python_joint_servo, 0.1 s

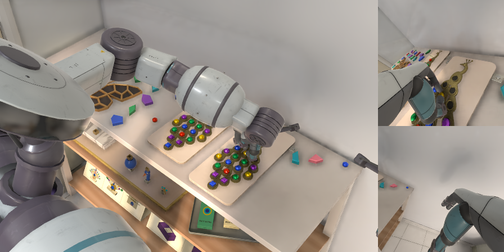R joints -22 112 44 113 73 -52 51, 720 -381 263, 0 0 -100, 100 0 0, 119, tips 21 -14 152, 30 130 154, 6 130 155. L joints 106 26 -100 92 57 -105 140, 757 110 23, 0 0 -100, -30 -95 0, 3, tips 24 -40 133, 27 -73 135, 9 -56 78. Torso joints 446. Base. Camera 2 -543 1083, 45 56 -69, 77 -63 -1
right.servo_j([-0.382, 1.962, 0.776, 1.975, 1.271, -0.904, 0.887])
right.gripper.move(0.119)
right.move_thumb(0.021, -0.014, 0.152)
right.move_index(0.030, 0.130, 0.154)
right.move_middle(0.006, 0.130, 0.155)
left.servo_j([1.852, 0.449, -1.750, 1.597, 0.986, -1.827, 2.449])
left.gripper.move(0.003)
left.move_thumb(0.024, -0.040, 0.133)
left.move_index(0.027, -0.073, 0.135)
left.move_middle(0.009, -0.056, 0.078)
torso.move(0.446)
base.move(0.000, 0.000, 0.000)

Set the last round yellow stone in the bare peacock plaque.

right.servo_j([-0.384, 1.962, 0.776, 1.974, 1.272, -0.902, 0.886])
left.servo_j([1.867, 0.428, -1.736, 1.582, 0.983, -1.834, 2.433])
left.gripper.move(0.006)
left.move_thumb(0.024, -0.037, 0.133)
left.move_index(0.026, -0.076, 0.135)
left.move_middle(0.009, -0.055, 0.081)
